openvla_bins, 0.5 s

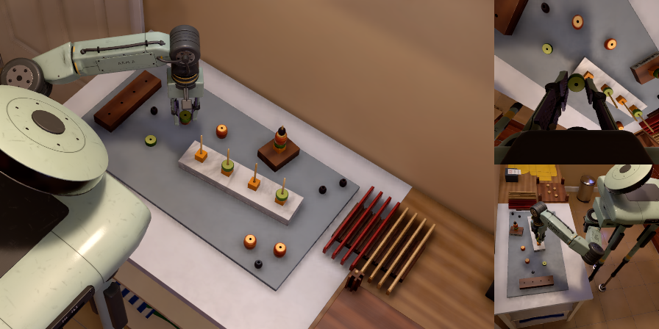R -152 -125 1852, -6 56 83, 99 -4 10, 30. Base. Camera 1649, 6 -56 -82

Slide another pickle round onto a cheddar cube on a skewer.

158 139 111 125 157 168 56 128 128 128
